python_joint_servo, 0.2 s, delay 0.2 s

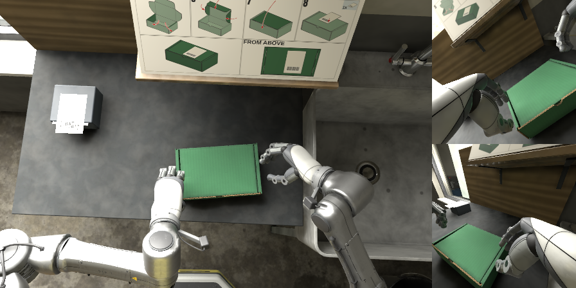R joints 23 41 -12 110 67 -70 29, 632 -229 119, -13 54 -83, 96 28 3, 29, tips 15 30 134, 25 75 136, 6 75 135, -11 76 131. L joints 56 31 -74 123 15 -102 95, 577 8 123, 17 -1 -99, -98 -5 -17, 37, tips 14 -23 134, 25 -76 136, 6 -77 135, -12 -78 131. Torso joints 722. Base. Camera 500 -84 1079, 20 0 -98, 1 -100 1
right.servo_j([0.407, 0.721, -0.208, 1.927, 1.165, -1.219, 0.498])
right.gripper.move(0.029)
right.move_thumb(0.015, 0.030, 0.134)
right.move_index(0.025, 0.075, 0.136)
right.move_middle(0.006, 0.075, 0.135)
right.move_ring(-0.011, 0.076, 0.131)
left.servo_j([0.985, 0.535, -1.291, 2.143, 0.258, -1.773, 1.651])
left.gripper.move(0.037)
left.move_thumb(0.014, -0.023, 0.134)
left.move_index(0.025, -0.076, 0.136)
left.move_middle(0.006, -0.077, 0.135)
left.move_ring(-0.012, -0.078, 0.131)
torso.move(0.722)
base.move(0.000, 0.000, 0.000)

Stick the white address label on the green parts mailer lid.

right.servo_j([0.490, 0.758, -0.251, 1.865, 1.306, -1.254, 0.187])
right.gripper.move(0.006)
right.move_thumb(0.016, 0.040, 0.131)
right.move_index(0.025, 0.063, 0.134)
right.move_middle(0.006, 0.066, 0.134)
right.move_ring(-0.011, 0.067, 0.131)
left.servo_j([0.876, 0.802, -1.357, 2.217, -0.054, -1.561, 1.664])
left.gripper.move(0.033)
left.move_thumb(0.014, -0.026, 0.134)
left.move_index(0.025, -0.073, 0.135)
left.move_middle(0.006, -0.075, 0.135)
left.move_ring(-0.012, -0.076, 0.131)
torso.move(0.723)
base.move(0.000, 0.000, 0.001)
